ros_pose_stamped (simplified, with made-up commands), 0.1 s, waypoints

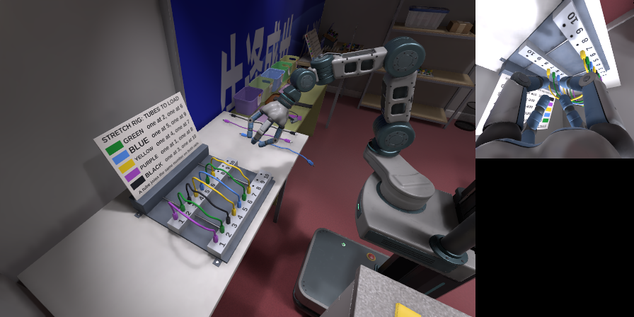R 594 102 1023, 39 46 -80, -18 89 43, 34, tips 0 -27 158, 26 0 158, 0 26 158, -27 0 157. Base. Camera 327 731 1515, 37 -66 -66, -87 -49 1
pose: {position: {x: 0.5944, y: 0.1024, z: 1.0230}, orientation: {x: -0.042, y: 0.947, z: 0.235, w: 0.214}}
gripper: {position: 0.0337}
thumb: {thumb_x: 0.0000, thumb_y: -0.0266, thumb_z: 0.1579}
index: {index_x: 0.0264, index_y: 0.0000, index_z: 0.1578}
middle: {middle_x: 0.0000, middle_y: 0.0262, middle_z: 0.1578}
ring: {ring_x: -0.0269, ring_y: 0.0000, ring_z: 0.1574}
base: {forward: 0.0000, left: 0.0000, turn_left: 0.000}

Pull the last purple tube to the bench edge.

pose: {position: {x: 0.5944, y: 0.1023, z: 1.0231}, orientation: {x: -0.039, y: 0.949, z: 0.231, w: 0.209}}
gripper: {position: 0.1551}
thumb: {thumb_x: 0.0000, thumb_y: -0.0922, thumb_z: 0.1576}
index: {index_x: 0.1201, index_y: 0.0000, index_z: 0.1419}
middle: {middle_x: 0.0000, middle_y: 0.0916, middle_z: 0.1581}
ring: {ring_x: -0.1200, ring_y: 0.0000, ring_z: 0.1419}
base: {forward: 0.0001, left: 0.0000, turn_left: 0.000}
